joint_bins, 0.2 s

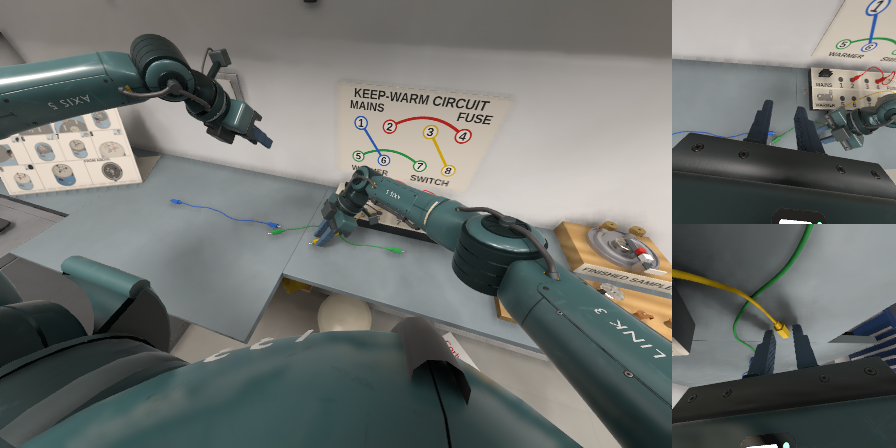R joints 74 -18 -98 29 -57 68 -86, 470 190 925, -31 50 -81, -85 -53 0, 24. L joints 130 76 -121 115 -98 58 -148, 511 336 1168, 63 -12 -77, -18 -98 0, 30. Torso joints 481. Base. Head 18 47. Camera 105 25 1409, 65 21 -73, 31 -95 0

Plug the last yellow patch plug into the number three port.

124 122 128 114 128 131 119 55 128 128 128 127 128 128 127 68 128 128 128 128 128 128
